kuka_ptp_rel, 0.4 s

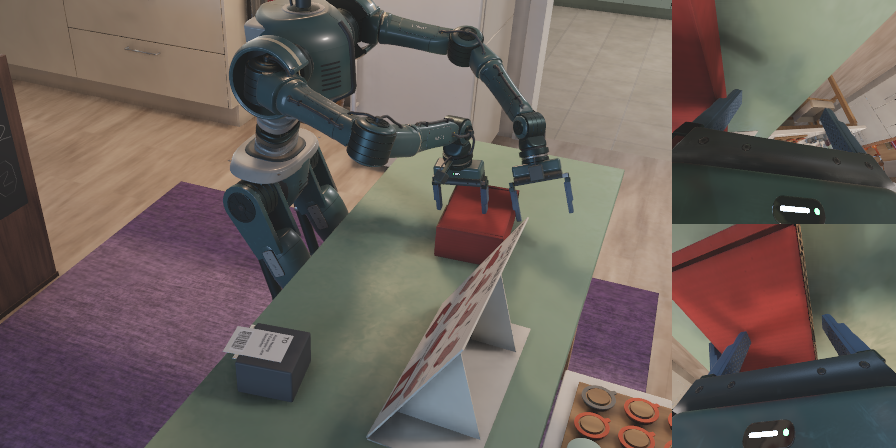R joints 83 22 -102 95 76 -68 -16, 463 -30 868, 13 11 -99, -99 -4 -13, 100. L joints 85 12 -112 56 103 -35 -41, 651 16 872, 38 -40 -84, 93 21 31, 110. Torso joints 413. Base. Camera 842 -1604 1812, -35 77 -53, 91 42 0

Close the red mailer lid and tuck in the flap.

R: PTP_REL {A1 7.20, A2 5.51, A3 0.02, A4 11.05, A5 -2.48, A6 -4.03, A7 8.01}
R: GRIP(60.2)
L: PTP_REL {A1 0.35, A2 0.11, A3 -0.25, A4 0.58, A5 -0.30, A6 0.09, A7 0.65}
